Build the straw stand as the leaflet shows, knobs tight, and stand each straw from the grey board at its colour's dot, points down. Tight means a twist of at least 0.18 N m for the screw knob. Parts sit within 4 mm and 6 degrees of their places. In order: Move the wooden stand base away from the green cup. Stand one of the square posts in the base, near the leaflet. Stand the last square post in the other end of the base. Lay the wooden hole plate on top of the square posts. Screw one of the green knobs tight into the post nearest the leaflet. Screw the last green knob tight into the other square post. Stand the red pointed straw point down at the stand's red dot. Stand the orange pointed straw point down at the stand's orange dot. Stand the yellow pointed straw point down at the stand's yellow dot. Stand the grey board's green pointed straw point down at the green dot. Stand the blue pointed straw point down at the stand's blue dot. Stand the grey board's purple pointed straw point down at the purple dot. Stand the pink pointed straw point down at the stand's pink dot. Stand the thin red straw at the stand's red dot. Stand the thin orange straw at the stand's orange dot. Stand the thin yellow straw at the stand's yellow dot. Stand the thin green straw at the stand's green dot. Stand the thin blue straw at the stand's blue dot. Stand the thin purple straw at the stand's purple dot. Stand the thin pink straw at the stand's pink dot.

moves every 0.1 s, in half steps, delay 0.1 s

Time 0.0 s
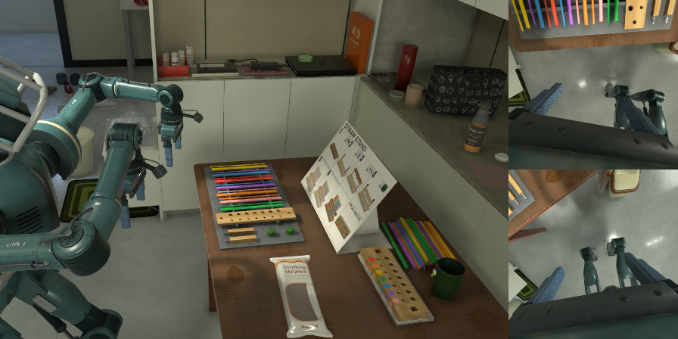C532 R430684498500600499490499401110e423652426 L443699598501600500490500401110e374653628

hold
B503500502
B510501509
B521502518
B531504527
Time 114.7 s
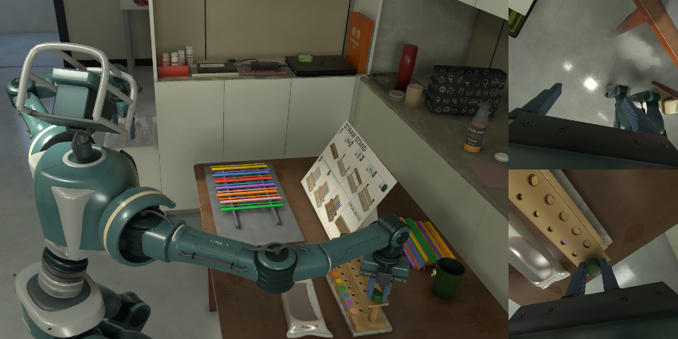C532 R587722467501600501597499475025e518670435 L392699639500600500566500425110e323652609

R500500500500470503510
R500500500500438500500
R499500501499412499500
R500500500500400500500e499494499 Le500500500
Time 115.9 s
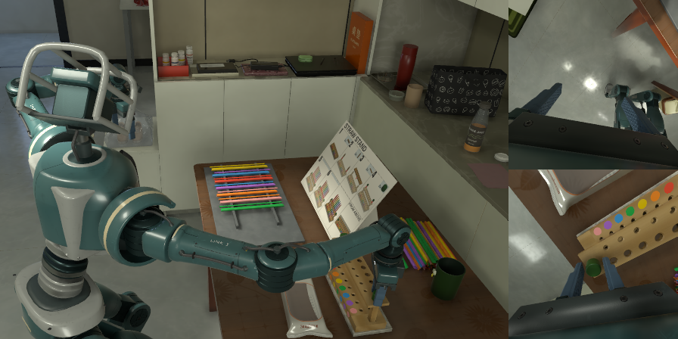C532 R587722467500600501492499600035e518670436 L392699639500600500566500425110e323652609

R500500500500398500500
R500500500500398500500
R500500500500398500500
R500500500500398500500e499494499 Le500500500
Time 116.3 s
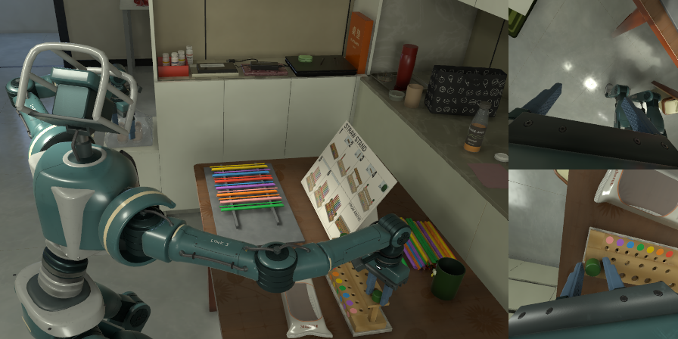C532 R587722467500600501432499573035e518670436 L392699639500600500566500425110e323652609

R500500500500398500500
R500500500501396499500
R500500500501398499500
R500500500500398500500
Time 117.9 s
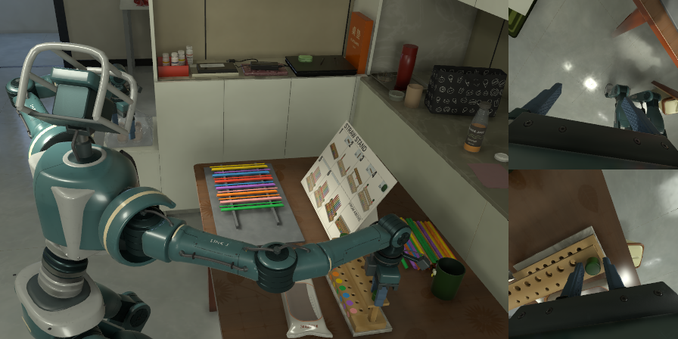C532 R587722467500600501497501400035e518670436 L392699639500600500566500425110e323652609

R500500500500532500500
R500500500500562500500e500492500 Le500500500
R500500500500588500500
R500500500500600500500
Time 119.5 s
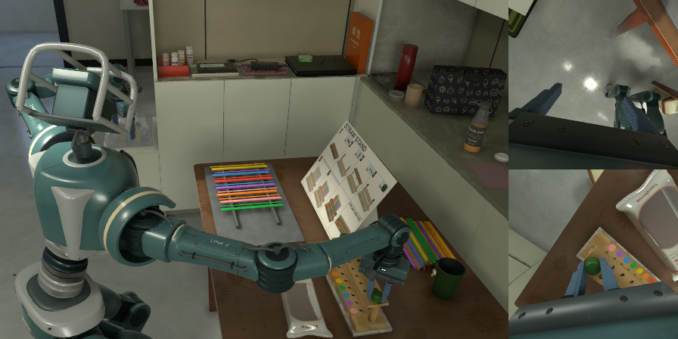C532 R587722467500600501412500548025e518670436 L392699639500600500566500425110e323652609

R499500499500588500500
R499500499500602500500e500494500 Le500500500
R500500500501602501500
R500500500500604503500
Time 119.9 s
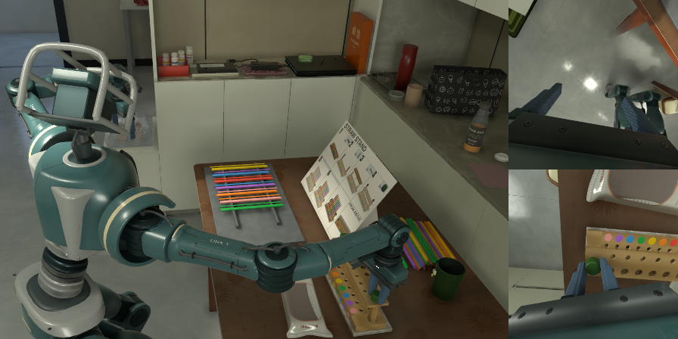C532 R587722467500600501470499595025e518670435 L392699639500600500566500425110e323652609

R500500500499598501500
R499500499500574500500
R499500499500548500500
R500500500499538501500
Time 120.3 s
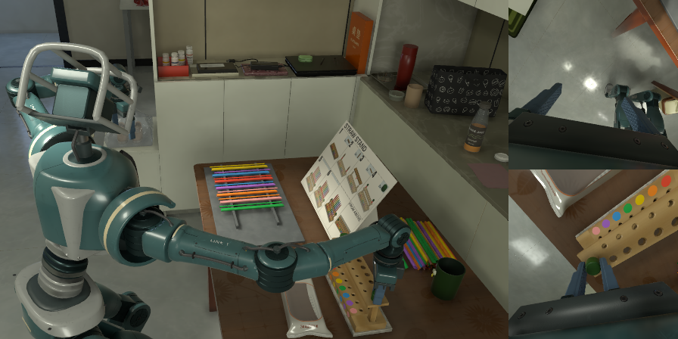C532 R587722467501600501522499598025e518670435 L392699639500600500566500425110e323652609

R500500500499536501500
R499500499500534500500
R499500499500538500500
R500500500499562501500
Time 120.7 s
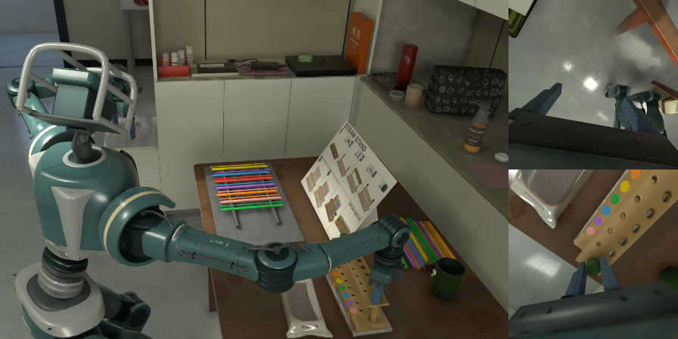C532 R587722467501600501551499586025e518670435 L392699639500600500566500425110e323652609

R500500500499588501500
R499500499499600501500
R499500499500604500500
R499500499500604500500
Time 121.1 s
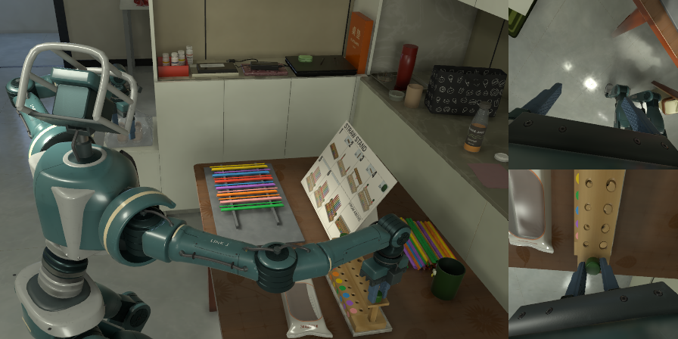C532 R587722467500600501592499540025e518670436 L392699639500600500566500425110e323652609

R500500500500600503500e500494503 Le500500500
R500500500500576503500
R499500501499550501500
R497500500500526500500
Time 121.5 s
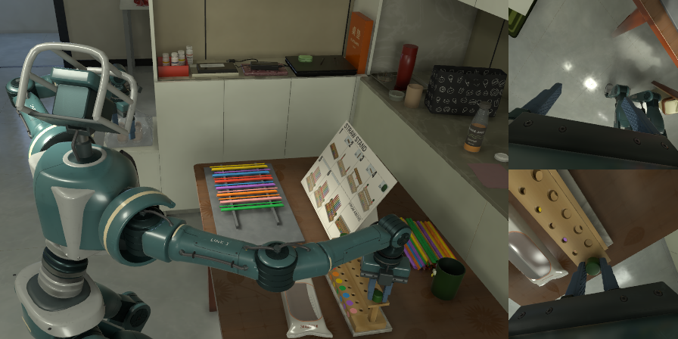C532 R587722467500600501597500477025e518670436 L392699639500600500566500425110e323652609

hold
hold
hold
R500500500499486501514
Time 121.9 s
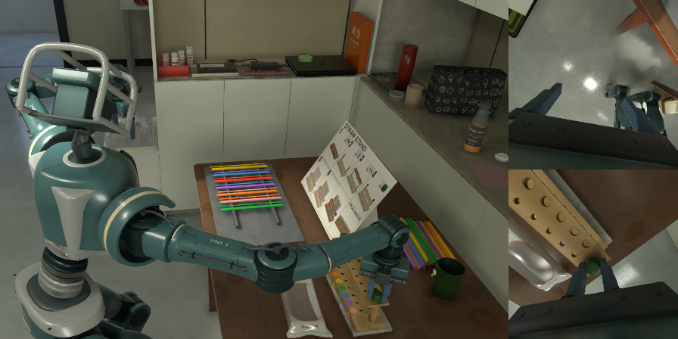C532 R587722467501600501595500470025e518670435 L392699639500600500566500425110e323652609

R500500500499468501510
R500500500499440501500
R500500500500412500500
R500500500500400500500
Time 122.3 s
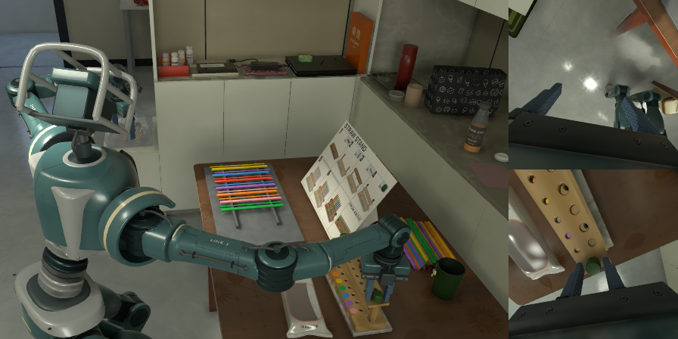C532 R587722467500600501599500514035e518670436 L392699639500600500566500425110e323652609

R500500500500398500500
R499500501500398500500
R500500500500398500500
R500500500500396500500
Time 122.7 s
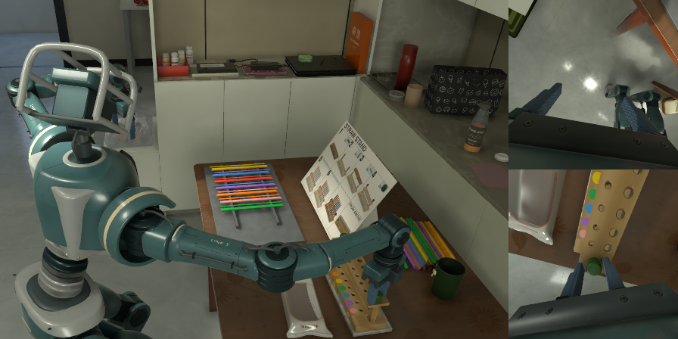C532 R587722467500600500569500573035e518670436 L392699639500600500566500425110e323652609

R500500500500398500500
R500500500500398500500
R500500500501398499500
R501500501501398499500e499492499 Le500500500
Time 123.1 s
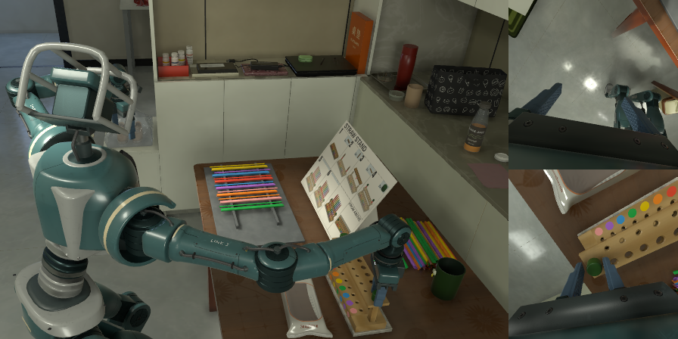C532 R587722467500600501488499599035e518671436 L392699639500600500566500425110e323652609

R500500500500398500500
R500500500500398500500
R500500500500398500500
R500500500500396500500
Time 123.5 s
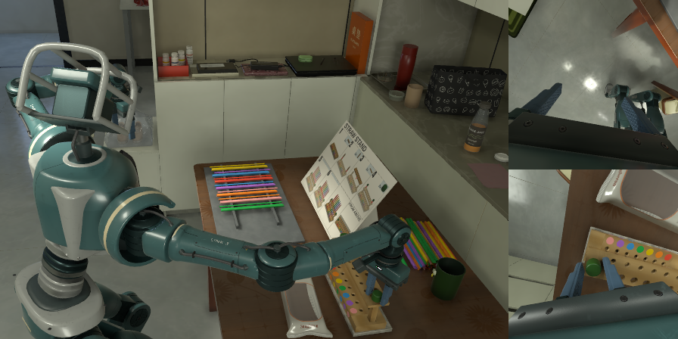C532 R587722467500600501429499570035e518670436 L392699639500600500566500425110e323652609

R500500500500398500500
R500500500500398500500
R500500500500398500500
R500500500501398499500
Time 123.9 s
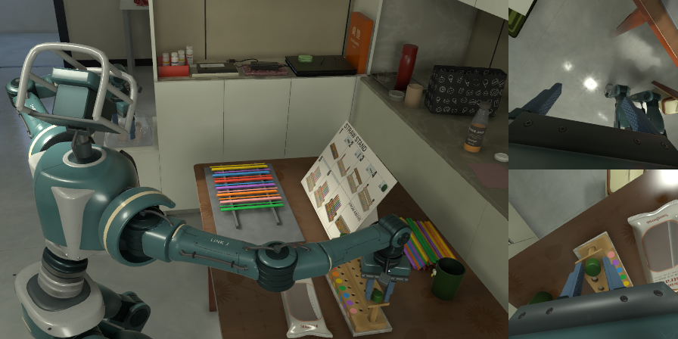C532 R587722467499600500400500500035e518670436 L392699639500600500566500425110e323652609

R500500500501396499500
R500500500499398499500
R500500500499398499500
R500500500500398500500
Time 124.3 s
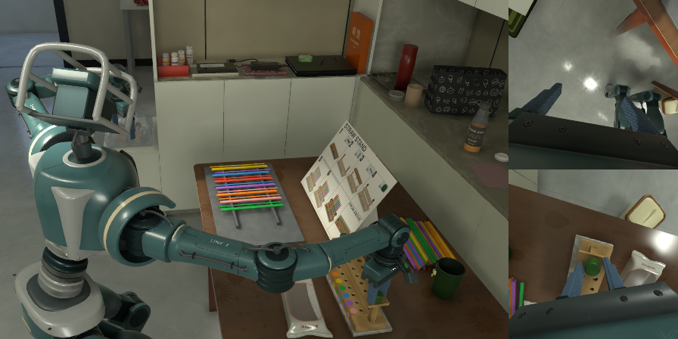C532 R587722467500600500429501429035e518670436 L392699639500600500566500425110e323652609

R500500500500402500500
R500500500500426500500
R500500500500450500500
R501500499500474500500
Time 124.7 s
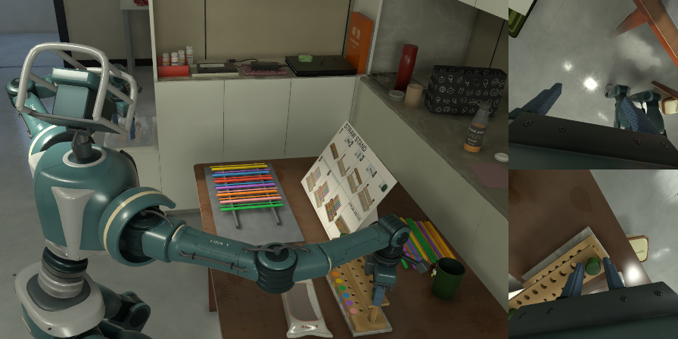C532 R587722467500600501489501401035e518671436 L392699639500600500566500425110e323652609

R500500500
hold
hold
R500500500500514500484
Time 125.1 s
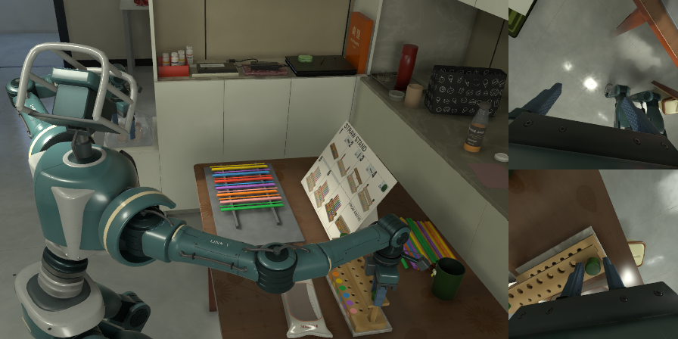C532 R587722467500600501492501400035e518671436 L392699639500600500566500425110e323652609

R500500500500532500500e501492501 Le500500500
R500500500500562500500
R500500500500588500500
R500500500500602500500
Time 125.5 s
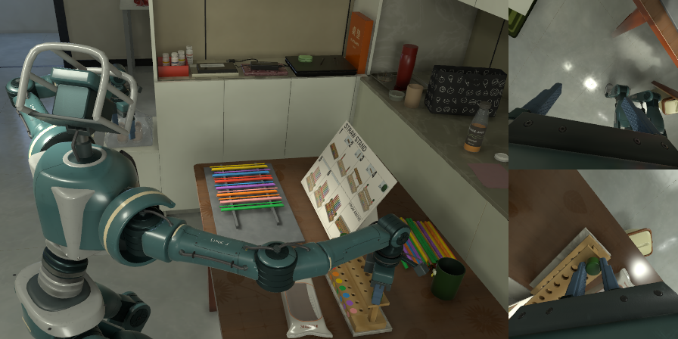C532 R587722467500600501450501413025e518670436 L392699639500600500566500425110e323652609

R501500499501604501500
R500500497501604501493
R499500499499604501504
R499500499499604501500
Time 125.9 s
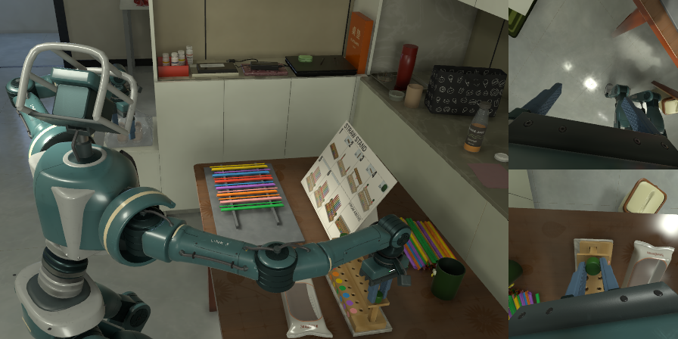C532 R587722467500600501407501464025e518670436 L392699639500600500566500425110e323652609

R499500499500600500500
R499500499500574500500
R499500499499548501500
R499500499499536501500
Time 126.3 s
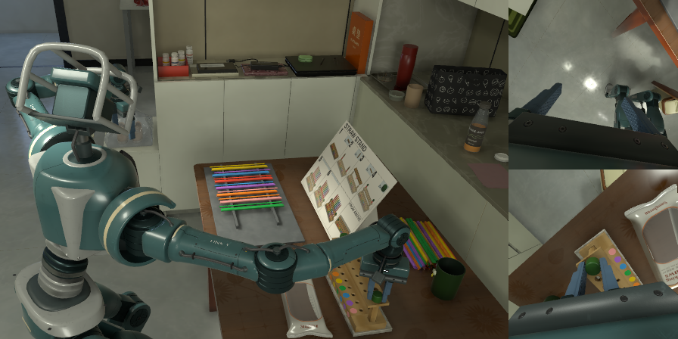C532 R587722467501600501405500530025e518671436 L392699639500600500566500425110e323652609

R499500499499534501500
R499500499501534501500
R500500500501540501500
R500500500499564501500e500492503 Le500500500
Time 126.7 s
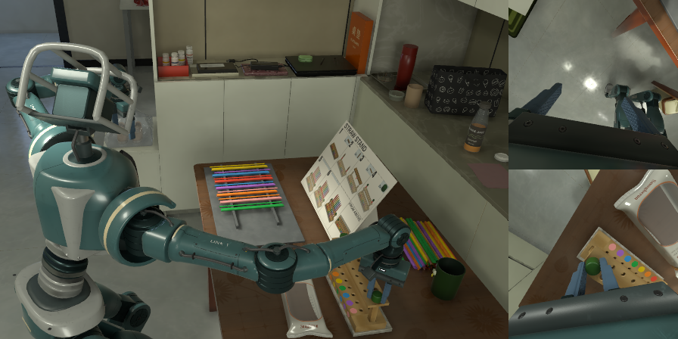C532 R587722467500600501417500556025e518671436 L392699639500600500566500425110e323652609

R500500500499584501500
R499500499500572500500
R497500500500548500500
R500500500500536500500
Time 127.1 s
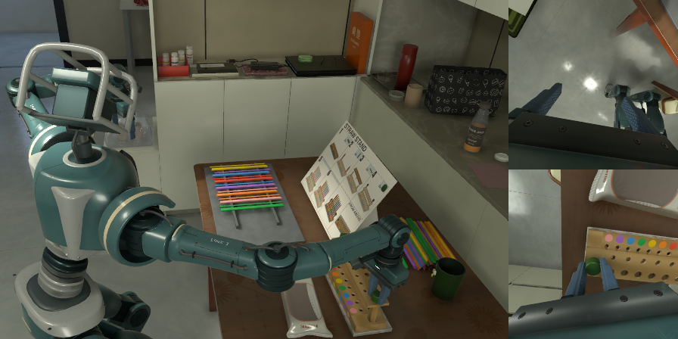C532 R587722467501600501451500587025e518670436 L392699639500600500566500425110e323652609

R500500500500534503500
R500500500500534503500
R499500501500538500500
R497500500500562500500
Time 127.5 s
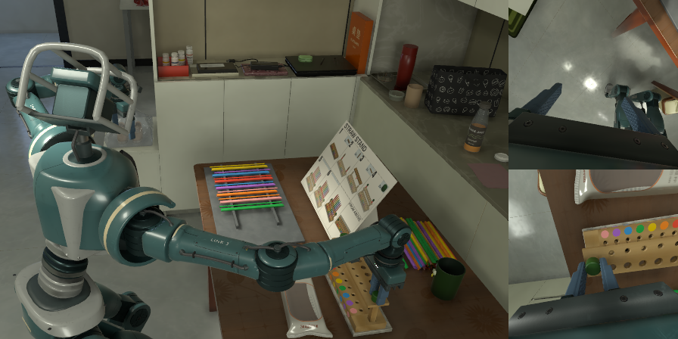C532 R587722467500600501476499597025e518670436 L392699639500600500566500425110e323652609

R500500500500590500500
R500500500500600500500
R500500500500602500500
R500500500501604501500
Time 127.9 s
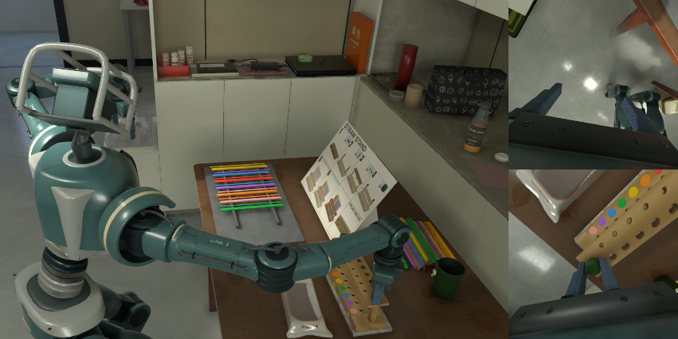C532 R587722467501600500541499591025e518670436 L392699639500600500566500425110e323652609

R500500500501604501500
R500500500499604501500
R500500500499598501500
R499500499500574500500
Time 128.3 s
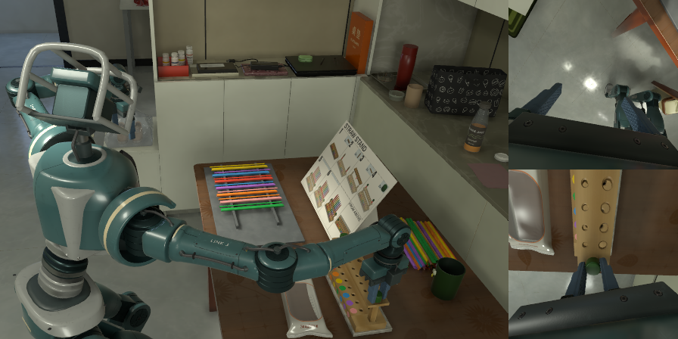C532 R587723467500600501596500527025e518671436 L392699639500600500566500425110e323652609

R499500499500548500500e500492497 Le500500500
R500500500500538500500
R500500500499536501500
R500500500499534501500
